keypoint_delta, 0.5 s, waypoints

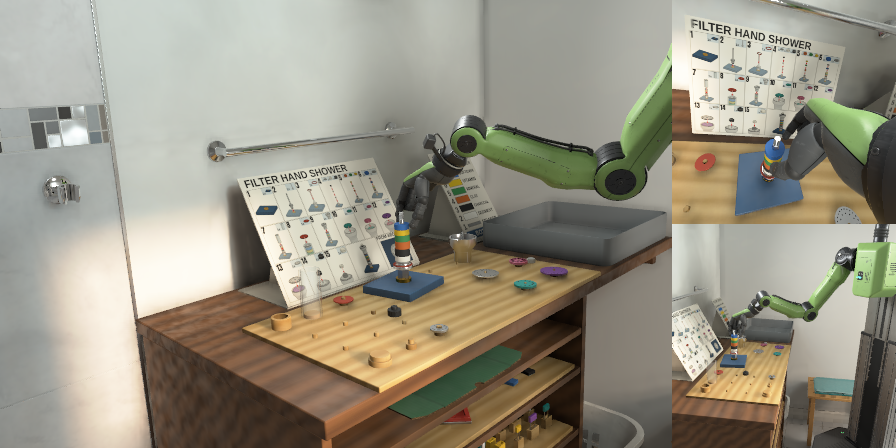R 135 266 1247, -35 93 -15, -39 0 92, 27, tips 15 18 124, 15 76 125, 7 43 74, -10 40 66. Base. Camera 427, -1 21 98, 100 6 0

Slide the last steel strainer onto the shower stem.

R584535457505500493497500500t500499500i500502500m500500500r500500500 B500500500
